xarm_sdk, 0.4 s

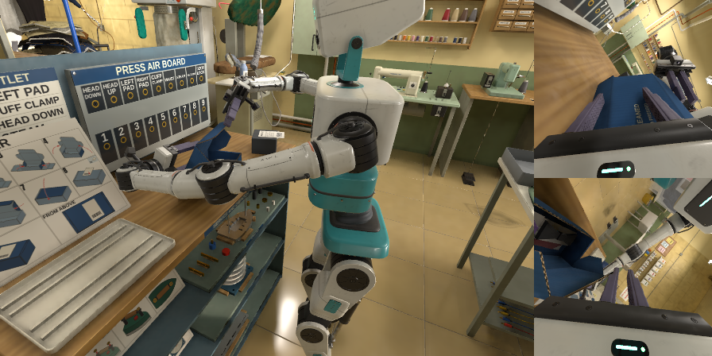R 419 -37 234, -10 97 -23, -52 14 84, 20. L 548 -8 102, -30 -95 -13, -41 1 91, 90. Base. Camera 142 832 525, 14 -86 -49, -98 -18 3
right.set_servo_cartesian([418.8, -36.7, 234.1, 105.4, 29.5, -166.1])
right.set_gripper_position(130)
left.set_servo_cartesian([547.6, -8.1, 102.3, 98.0, -23.1, -20.8])
left.set_gripper_position(600)
base.move(0.0, 0.0, 0.0)

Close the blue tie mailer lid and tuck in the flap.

right.set_servo_cartesian([383.7, -36.0, 170.5, 113.4, 49.2, -161.2])
right.set_gripper_position(132)
left.set_servo_cartesian([537.3, -7.2, 99.3, 103.0, -34.7, -23.2])
base.move(0.0, -0.1, 0.0)
